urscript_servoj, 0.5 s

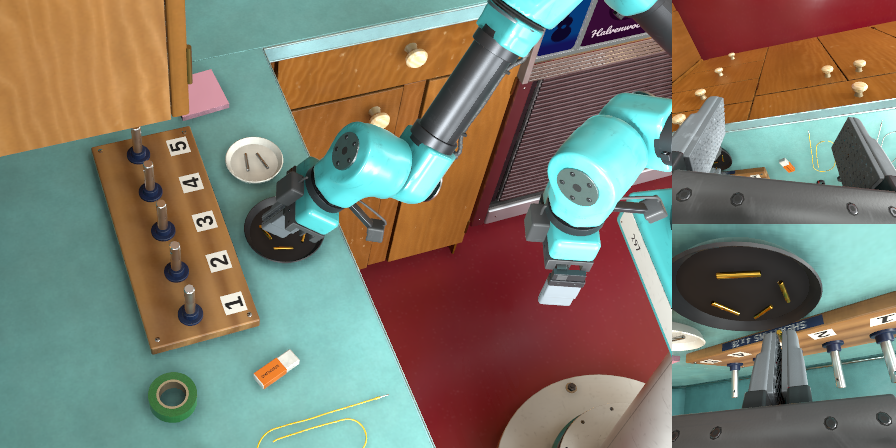R joints -10 41 106 -91 28 97, 749 -158 57, 57 -11 -82, 19 98 -1, 3. L joints -39 18 116 -18 60 38, 447 39 206, 0 0 -100, 22 98 0, 94. Camera 934 669 1301, -18 -54 -82, -98 19 8
servoj([-0.1681, 0.7073, 1.8536, -1.5963, 0.4956, 1.6903]) # right
rq_move(247) # right
servoj([-0.6850, 0.3207, 2.0167, -0.3108, 1.0529, 0.6562]) # left
rq_move(0) # left

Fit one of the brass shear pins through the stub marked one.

servoj([-0.2951, 0.8388, 1.4898, -1.0736, 0.5006, 1.0338]) # right
rq_move(255) # right
